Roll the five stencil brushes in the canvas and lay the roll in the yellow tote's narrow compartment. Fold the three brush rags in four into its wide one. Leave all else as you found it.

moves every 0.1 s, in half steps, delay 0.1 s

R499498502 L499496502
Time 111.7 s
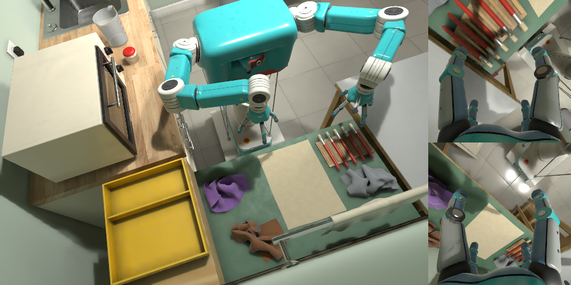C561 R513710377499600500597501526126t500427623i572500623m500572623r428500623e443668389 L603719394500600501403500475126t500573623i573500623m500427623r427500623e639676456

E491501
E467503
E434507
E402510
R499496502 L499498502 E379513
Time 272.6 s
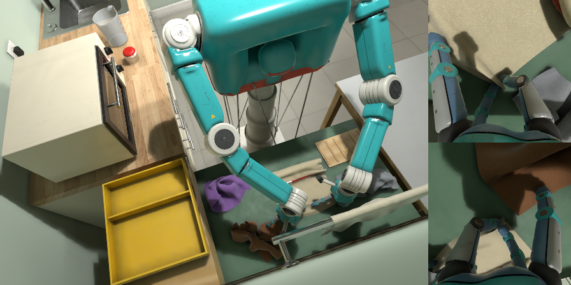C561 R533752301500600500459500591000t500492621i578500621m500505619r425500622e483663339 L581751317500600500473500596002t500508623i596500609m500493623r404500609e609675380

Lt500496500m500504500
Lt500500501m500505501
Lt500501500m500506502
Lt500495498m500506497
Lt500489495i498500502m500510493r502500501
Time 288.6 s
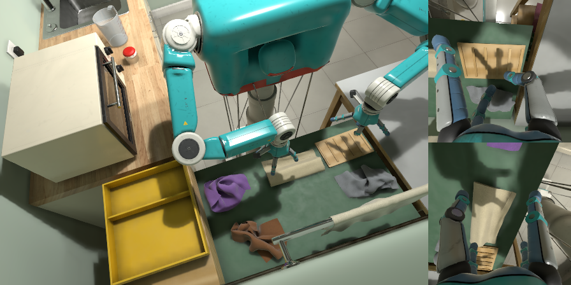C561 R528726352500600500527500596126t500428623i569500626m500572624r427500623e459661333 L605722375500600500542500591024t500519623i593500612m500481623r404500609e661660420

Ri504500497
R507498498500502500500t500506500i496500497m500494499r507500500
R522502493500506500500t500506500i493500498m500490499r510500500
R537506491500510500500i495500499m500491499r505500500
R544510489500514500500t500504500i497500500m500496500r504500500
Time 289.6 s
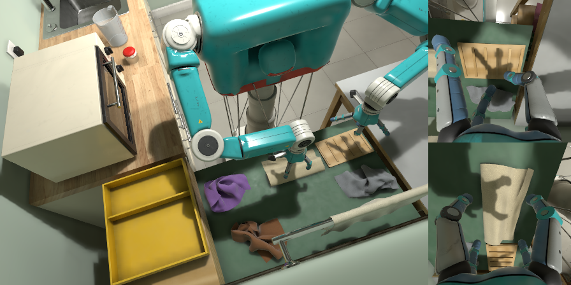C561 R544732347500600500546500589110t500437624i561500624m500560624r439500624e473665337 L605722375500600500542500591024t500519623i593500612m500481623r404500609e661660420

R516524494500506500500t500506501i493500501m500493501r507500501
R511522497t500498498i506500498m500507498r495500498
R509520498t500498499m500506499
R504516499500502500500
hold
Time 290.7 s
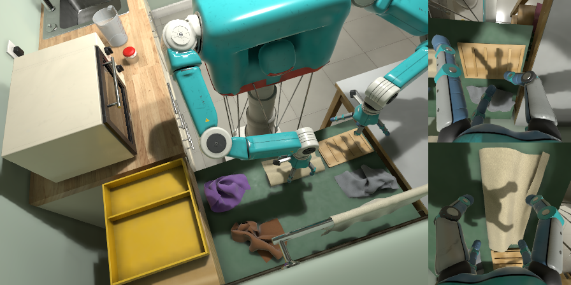C561 R547740345499600500549500587106t500441623i560500623m500560623r440500623e477668340 L605722375500600500542500591024t500519623i593500612m500481623r404500609e661660420

R501516494t500508501i487500502m500488502r513500502
R501518496t500500501i498500500m500499500r502500500
R500518500t500505501i487500501m500488501r513500501
R500520500t500497499i504500499m500503499r496500499
R500518502
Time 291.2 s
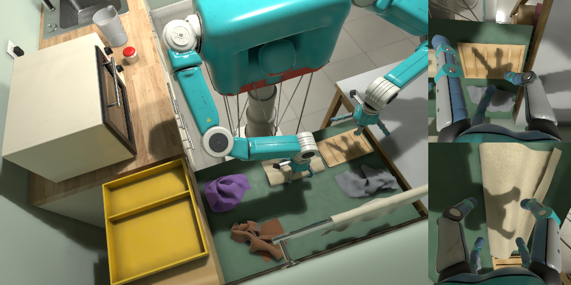C561 R547746344499600500549500587094t500445624i551500624m500552624r450500624e478670342 L605722375500600500542500591024t500519623i593500612m500481623r404500609e661660420

R500514502i507500499
R500512500
R500508500r498500500
R500502502
hold
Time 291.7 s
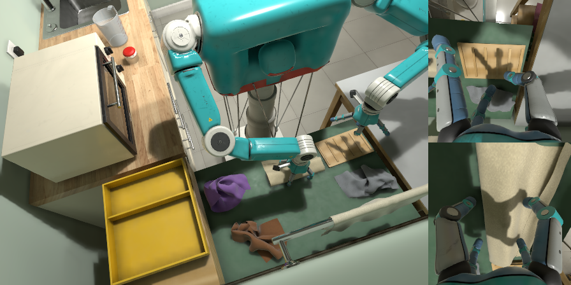C561 R547749344499600500549500587102t500442623i557500623m500557623r442500623e479671344 L605722375500600500542500591024t500519623i593500612m500481623r404500609e661660420

hold
Rt500504500i497500500m500498500r502500500
Rt500506500i495500500m500496500r505500500
Ri495500500
Ri494500500m500496500r505500500
Ri494500500m500496500r505500500
Rt500501500i495500500m500496500r505500500
Rt500502500i495500500m500496500r505500500
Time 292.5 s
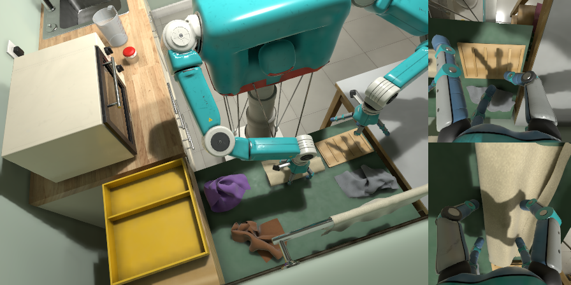C561 R547749344499600500549500587091t500448623i550500623m500552623r449500623e479671344 L605722375500600500542500591024t500519623i593500612m500481623r404500609e661660420

Rt500503500i495500500m500495500r505500500
Rt500504500i495500500r505500500
Ri495500500m500495500r505500500
Rt500503500i495500500m500495500r505500500
Rt500504500i495500500m500495500r505500500
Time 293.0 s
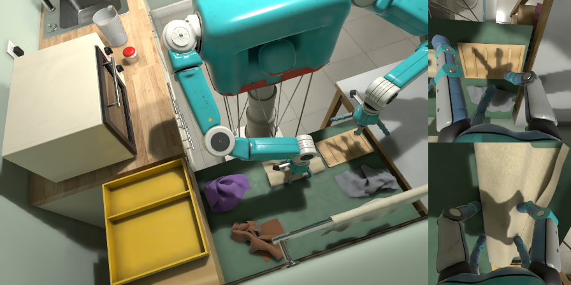C561 R547749344499600500549500587081t500452623i544500623m500546623r455500623e479671344 L605722375500600500542500591024t500519623i593500612m500481623r404500609e661660420

Rt500505500i495500500m500495500r505500500
Rt500505500i495500500m500495500r505500500
Rt500505500i500500501m500495500r505500500
Rt500505500i501500500m500495500r501500500
Rt500505500i501500500m500495500
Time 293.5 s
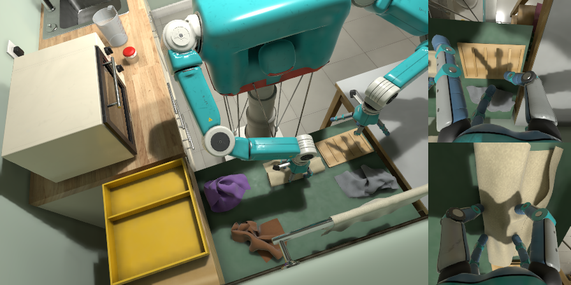C561 R547749344500600500549500587070t500459623i542500623m500542623r459500623e479671344 L605722375500600500542500591024t500519623i593500612m500481623r404500609e661660420

Rt500505500r499500500
Rt500505500m500495500
Rt500505500
Rt500505500m500495500
Rt500505500m500499500
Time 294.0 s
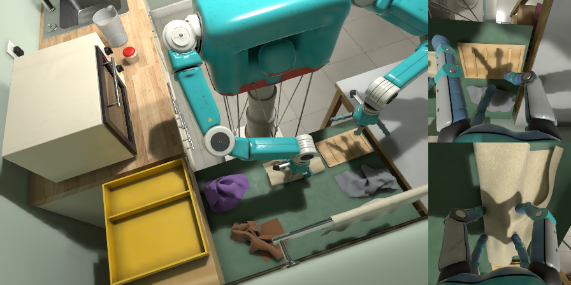C561 R547749344500600500549500587066t500462623i543500623m500541624r459500623e479671344 L605722375500600500542500591024t500519623i593500612m500481623r404500609e661660420

Rt500506500
Rt500506500
Rt500504499i494500499m500493498r506500499
Rt500508498i487500498m500486497r513500498
R499502504500500498500t500507498i489500499m500488498r510500499
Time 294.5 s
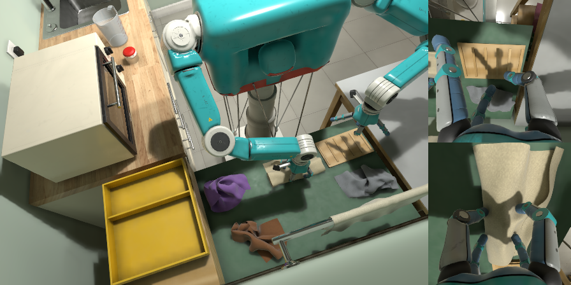C561 R547748344499600500549501587059t500466623i541500623m500538623r461500623e479671343 L605722375500600500542500591024t500519623i593500612m500481623r404500609e661660420

Ri490500499r509500499
Rt500507499i492500499m500492499r507500499
R496506499t500507499i491500499m500492499r508500499
Rt500507498i490500498m500491498r509500498
Rt500508498i489500498m500490498r510500498
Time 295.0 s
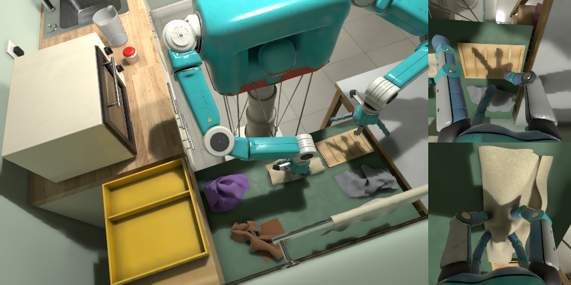C561 R547748344500600500549500587040t500475622i531500622m500528621r471500621e479671343 L605722375500600500542500591024t500519623i593500612m500481623r404500609e661660420

Rt500508498i490500497m500489497r510500497
Rt500508498i491500498m500488497r511500497
Rt500508497i491500497m500487496r512500496
R498504501t500509497i491500497m500487496r511500497
Rt500510497i489500497m500488496r510500497
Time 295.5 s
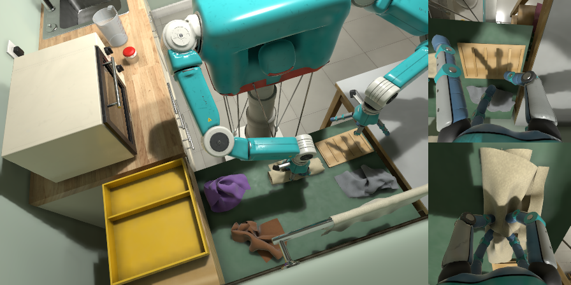C561 R547748344500600500549500587025t500481620i521500619m500519620r481500619e479671343 L605722375500600500542500591024t500519623i593500612m500481623r404500609e661660420

hold
Rt500510496i489500496m500487495r510500496
Rt500511496i488500496r511500496
Ri487500495
Rt500511495m500486494r511500495
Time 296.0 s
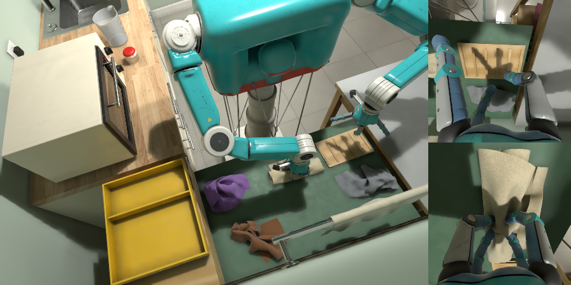C561 R547748344500600500549500587023t500483621i521500621m500519620r482500620e479671343 L605722375500600500542500591024t500519623i593500612m500481623r404500609e661660420

Rt500510495i488500495m500487495r510500495
Rt500501499i497500499m500497499r501500499
Rt500478504i519500504m500520504r479500505
Rt500462502i535500503m500537503r462500504
Rt500462501i538500501m500540501r459500502
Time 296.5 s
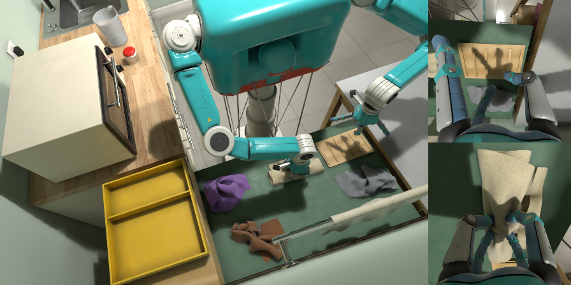C561 R547748344500600500549500587034t500477623i526500622m500525622r475500622e479671343 L605722375500600500542500591024t500519623i593500612m500481623r404500609e661660420

Rt500462497i537500498m500536498r466500498
Rt500485498i532500496m500520497r482500497
Rt500496499m500505499r495500499
Rt500504501i501500500m500498500r502500500
Ri492500502m500496501
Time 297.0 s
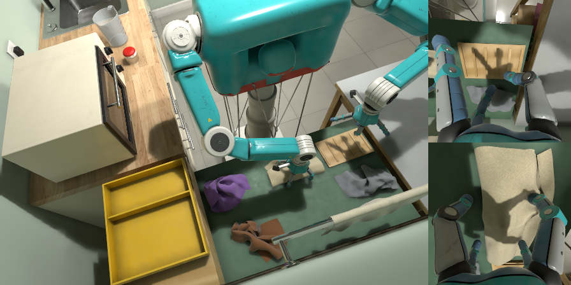C561 R547749344500600500549500587111t500438623i569500621m500562622r438500623e479672344 L605722375500600500542500591024t500519623i593500612m500481623r404500609e661660420

Ri490500502
hold
Ri496500501
hold
hold
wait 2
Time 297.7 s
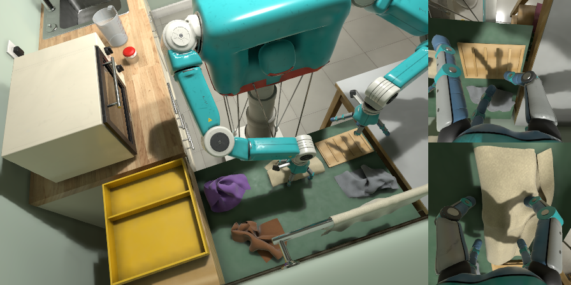C561 R547749344500600500549500587104t500441623i559500623m500559623r441500623e479672344 L605722375500600500542500591024t500519623i593500612m500481623r404500609e661660420

R500500502
hold
hold
R500498500
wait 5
R500498502
hold
hold
hold
R500488500490500498500t500492500i509500500m500508500r492500500
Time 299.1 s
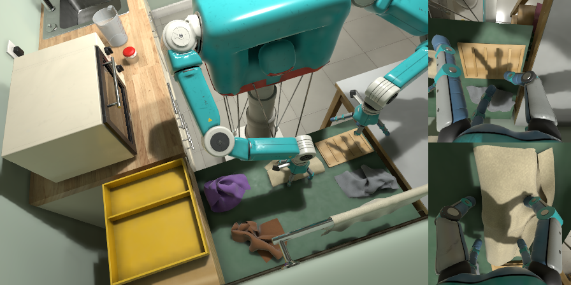C561 R547749344500600500549500587104t500441623i559500623m500559623r441500623e479672344 L605722375500600500542500591024t500519623i593500612m500481623r404500609e661660420

R502478500479502495500t500487500i514500500m500514500r486500500
R502478499475502494500
R500484498475500494500t500493500r493500500
R500488498473500493500
R500492498471502493500t500499500
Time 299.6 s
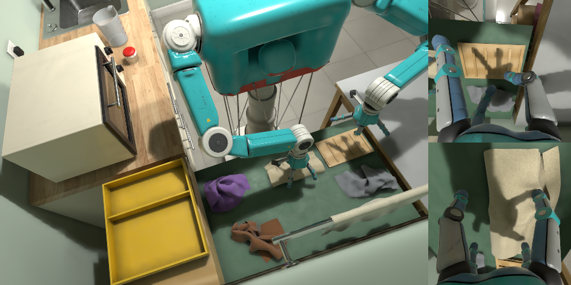C561 R548745343506597477550517585126t500428623i573500623m500573623r427500623e477671342 L605722375500600500542500591024t500519623i593500612m500481623r404500609e661660420

R502498499473502493500
R502504499477500494500
R500504502486500497500
R498502508494500499500
R496502515
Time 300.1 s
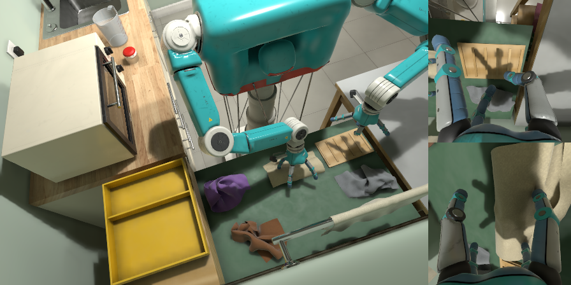C561 R548746343510591461552529581126t500427623i573500623m500573623r427500623e477673344 L605722375500600500542500591024t500519623i593500612m500481623r404500609e661660420

R494500523
R491498527
R491498527
R492498525
R493498527
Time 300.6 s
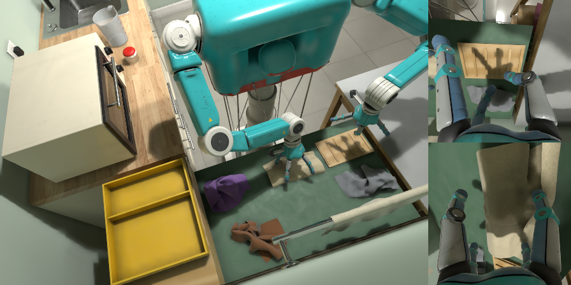C561 R546746349510591461552529581126t500427623i573500623m500573623r427500623e477674345 L605722375500600500542500591024t500519623i593500612m500481623r404500609e661660420

R493498527
R493496527
R494498523
R495498519
R497498514
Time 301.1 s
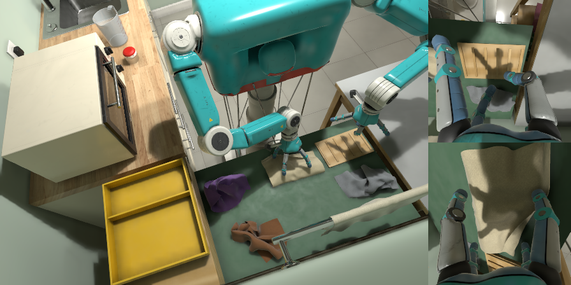C561 R545746356510591461552529581126t500427623i573500623m500573623r427500623e476676347 L605722375500600500542500591024t500519623i593500612m500481623r404500609e661660420

R497496512
R498490510
R499484506
R500480502
R500482502
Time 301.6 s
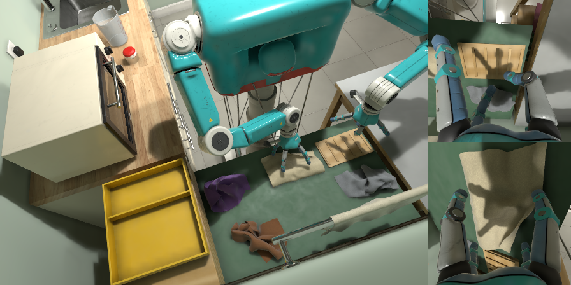C561 R544743357510591461552529581126t500427623i573500623m500573623r427500623e476676346 L605722375500600500542500591024t500519623i593500612m500481623r404500609e661660420

R500488502
hold
hold
hold
hold
R500492492506500501500t500505500i495500500m500495500r505500500
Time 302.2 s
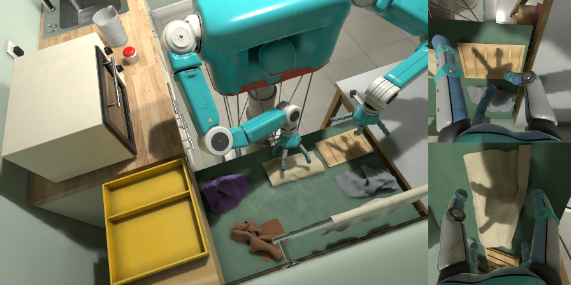C561 R544742357510591461552529581126t500427623i573500623m500573623r427500623e476676346 L605722375500600500542500591024t500519623i593500612m500481623r404500609e661660420

R503486482512500503500
R506486477514500503500r505500500
R506488477515500504500t500503500i496500500m500496500r504500500
R505488479517500504500t500503500i496500500m500496500r504500500
R506490477519500505500t500503500
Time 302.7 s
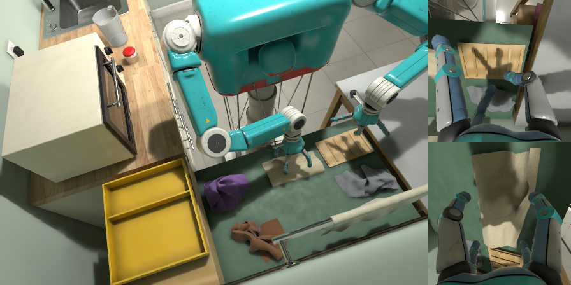C561 R545739351506597475551518584117t500434624i565500624m500565624r435500624e475672343 L605722375500600500542500591024t500519623i593500612m500481623r404500609e661660420

R506494475519498505500t500501501i497500501m500497501r503500501
R506498475521498505500t500509502i485500502m500485502r515500502
R506504477523500506500t500501500i497500500m500497500r503500500
R505512479521500505500t500508501i488500501m500487501r513500501
R504518485515500504500t500496498i508500498m500507498r492500498
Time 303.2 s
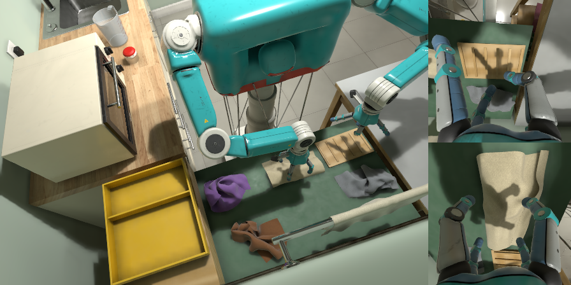C561 R547741345501600494549505587104t500439625i556500625m500557625r444500625e476670341 L605722375500600500542500591024t500519623i593500612m500481623r404500609e661660420

R502520492512500503500
R500518498
R500518502502500500500m500505499
R500518502
R500516502
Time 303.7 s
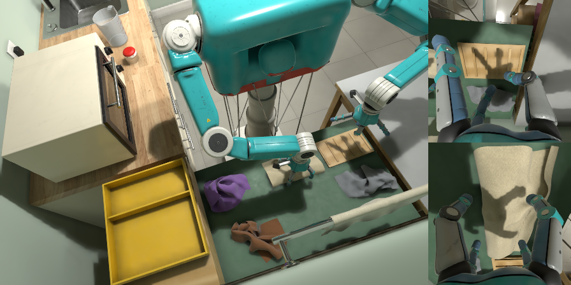C561 R547747344500600500549500587114t500436623i563500623m500563623r436500623e478672343 L605722375500600500542500591024t500519623i593500612m500481623r404500609e661660420

R498514501
R500512500
R500510500
R500510502
hold
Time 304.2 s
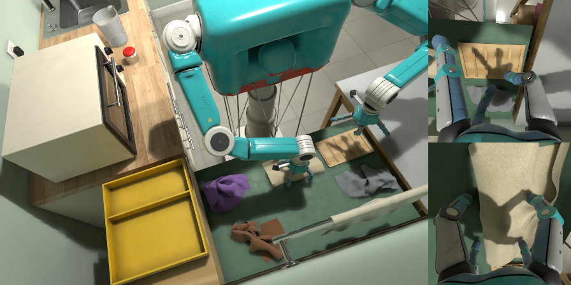C561 R547751344500600500549500587114t500436623i564500623m500563623r436500623e479673345 L605722375500600500542500591024t500519623i593500612m500481623r404500609e661660420

hold
hold
Rt500510500i492500500m500492500r509500500
Rt500513500i488500500m500488500r512500500
Rt500512500i488500500m500488500r512500500
Rt500507500i488500500m500488500r512500500
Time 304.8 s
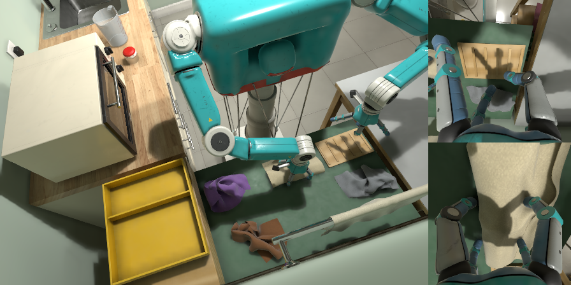C561 R547751345500600500549500587093t500447623i554500623m500554623r446500623e479673345 L605722375500600500542500591024t500519623i593500612m500481623r404500609e661660420

Ri488500500m500488500r512500500
Rt500503500i488500500m500488500r512500500
Rt500505500i495500500m500495500r505500500
Rt500508500i495500500m500495500r499500500
Rt500511500m500500499r499500500
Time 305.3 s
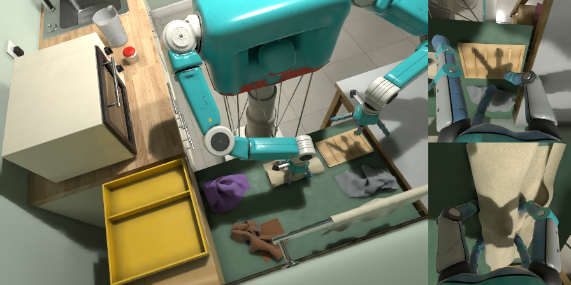C561 R547751345500600500549500587085t500450623i547500623m500548623r452500623e479673345 L605722375500600500542500591024t500519623i593500612m500481623r404500609e661660420

Rt500499500
Rt500501500i498500500m500498500r502500500
Rt500506500i491500500m500491500r510500500
Rt500512499i484500498m500484499r517500499
Rt500515499i480500497m500480498r520500498
Rt500514498r520500497
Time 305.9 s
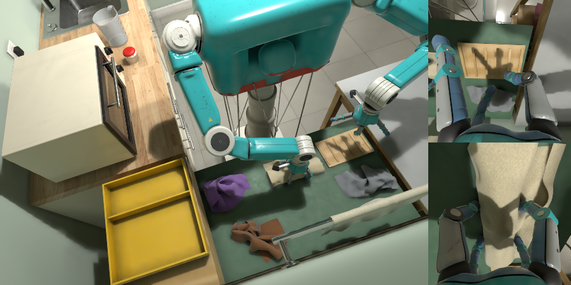C561 R547751345500600500549500587082t500452623i546500623m500547623r452500623e479673345 L605722375500600500542500591024t500519623i593500612m500481623r404500609e661660420

Rt500514498i480500497m500480497r520500497
Rt500514498i480500497m500480497r520500497
Ri479500496
hold
hold
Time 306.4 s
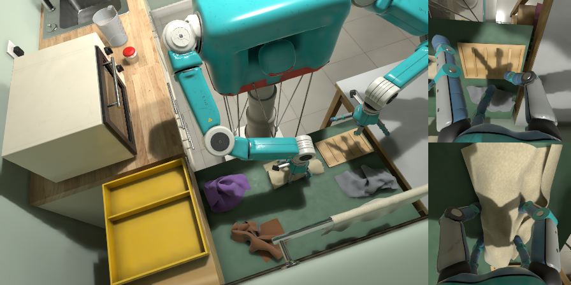C561 R547751345500600500549500587078t500454623i545500623m500545623r454500623e479673345 L605722375500600500542500591024t500519623i593500612m500481623r404500609e661660420

hold
hold
hold
hold
hold
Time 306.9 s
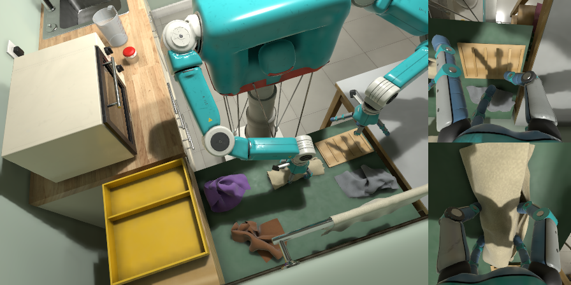C561 R547751345500600500549500587077t500454623i544500623m500545623r455500623e479673345 L605722375500600500542500591024t500519623i593500612m500481623r404500609e661660420

hold
hold
hold
hold
R500498500
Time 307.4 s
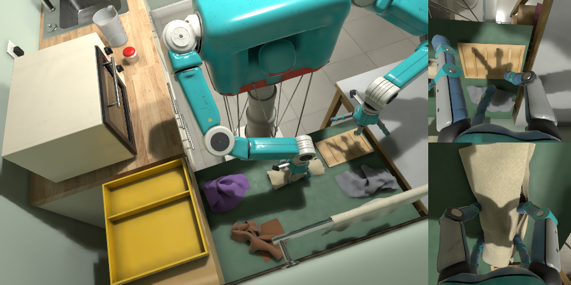C561 R547751345500600500549500587077t500454623i544500623m500544623r455500623e479673345 L605722375500600500542500591024t500519623i593500612m500481623r404500609e661660420

R500494500
R498492500t500512499i483500498m500484498r517500498
R497490503t500511499i484500498m500484497r517500497
R500484502t500512498i483500497m500482496r518500496
R498484501t500511498i486500497m500483496r518500496
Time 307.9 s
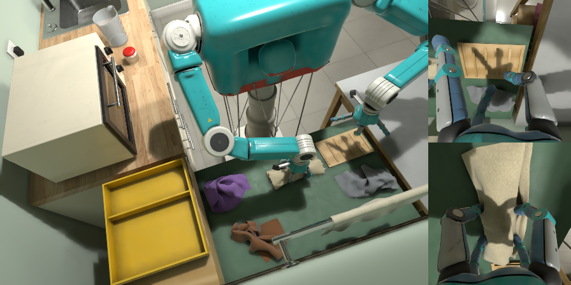C561 R547748345500600500549500587052t500466622i529500621m500531621r468500621e478672344 L605722375500600500542500591024t500519623i593500612m500481623r404500609e661660420

R500484500t500506499i494500499m500493499r507500499
R502480500t500498502i506500503m500506503r495500503
R500480502t500497502i507500503m500507503r493500503e499486489
R500480502i505500503m500505503r495500503
R500482502t500492500i512500501m500511501r490500501
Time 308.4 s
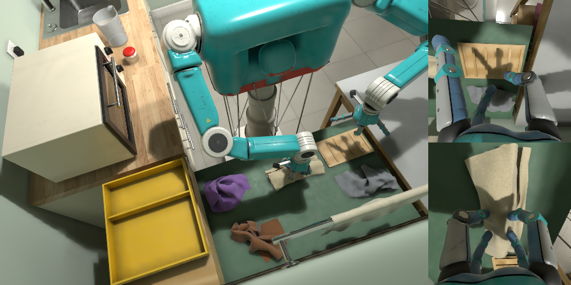C561 R547744344500600500549500587049t500468623i529500622m500530622r470500622e478669342 L605722375500600500542500591024t500519623i593500612m500481623r404500609e661660420

R500486502
R500490502t500494500
Rr496500500
hold
hold
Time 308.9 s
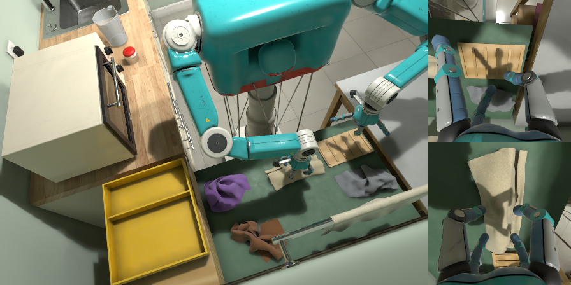C561 R547742345500600500549500587066t500461623i540500623m500539623r461500623e477669341 L605722375500600500542500591024t500519623i593500612m500481623r404500609e661660420

hold
hold
R484494498t500496500i504500500m500504500r495500500
R469490494t500487500i513500500m500513500r487500500
R459488490t500483500i517500500m500517500r483500500
R455488489
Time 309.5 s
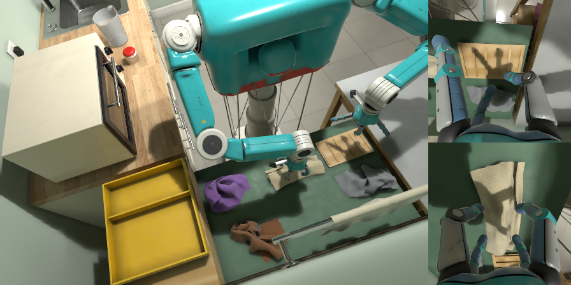C561 R541740343500600500549500587085t500450623i549500623m500549623r451500624e472668339 L605722375500600500542500591024t500519623i593500612m500481623r404500609e661660420

R450490487
R444492486500500498500
R440496485502500490500i501500500
R436500484504500483500
R437502482506500477500
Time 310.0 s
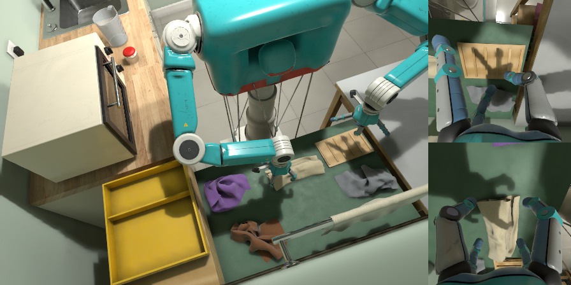C561 R526739339507600501549495587100t500443623i557500623m500557623r443500623e452667337 L605722375500600500542500591024t500519623i593500612m500481623r404500609e661660420

R440504483506500477500
R448504487505502479500
R452506488507502481500
R458508487504500483500
R463508491503500486500
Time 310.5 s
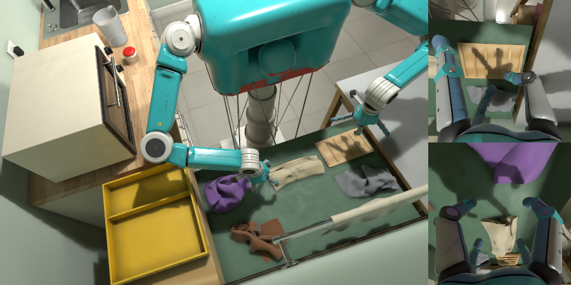C561 R512741335527596507548481586100t500443623i557500623m500557623r443500623e430666341 L605722375500600500542500591024t500519623i593500612m500481623r404500609e661660420

R479504495502500492500
hold
hold
hold
R519488507495502503500t500496500i504500500m500504500r496500500
R538480512488502507500t500488500i512500500m500512500r488500500
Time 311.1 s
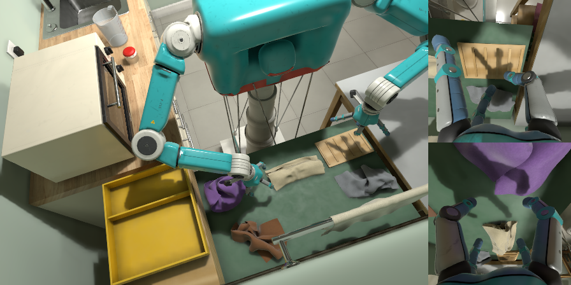C561 R510742334529595507547479586100t500443623i557500623m500557623r443500623e428666342 L605722375500600500542500591024t500519623i593500612m500481623r404500609e661660420

R546478512485502509500t500486501i515500500m500516500r484500500
R546480512485502511500i512500500
R548482512484502512500t500495500m500506500
R552484513482502512500t500498499r499500500
R556488514481504511500
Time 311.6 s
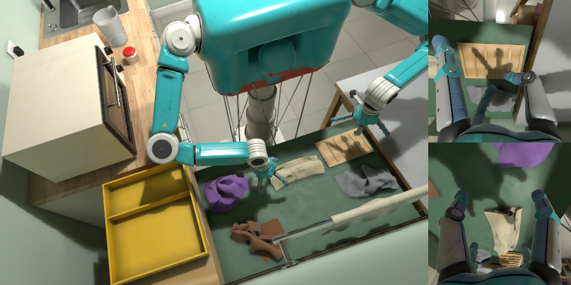C561 R523737337520598493550496586126t500428624i573500623m500573623r427500623e444668338 L605722375500600500542500591024t500519623i593500612m500481623r404500609e661660420

R558492515481504511500
R561498518479502509500
R565506519478502505500
R565514519479502503500
R560516515479500503500
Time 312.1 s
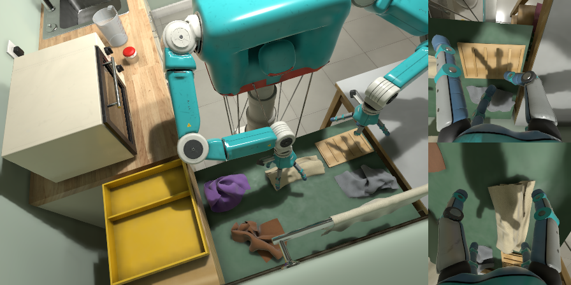C561 R540737340512596473552517584126t500428623i573500623m500573623r427500623e466672341 L605722375500600500542500591024t500519623i593500612m500481623r404500609e661660420

R543518511481500503500
R523518508485500502500
R509516504492500500500
R501514502
R500512502
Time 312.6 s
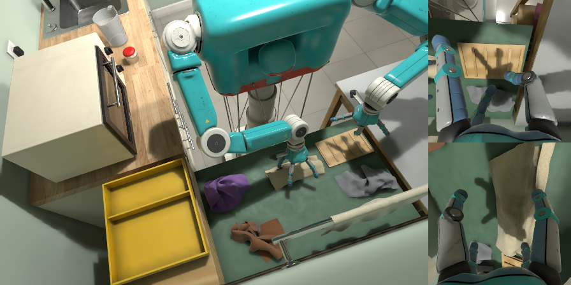C561 R548743342510591461552529581126t500428623i573500623m500573623r427500623e475675345 L605722375500600500542500591024t500519623i593500612m500481623r404500609e661660420

R500512502
R500510502
R500510502
R500510502
R500508500
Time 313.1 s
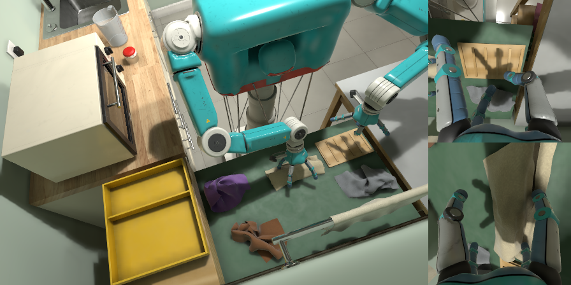C561 R548746342510591461552529581126t500428623i573500623m500573623r427500623e475677347 L605722375500600500542500591024t500519623i593500612m500481623r404500609e661660420

hold
R498504501
hold
hold
hold
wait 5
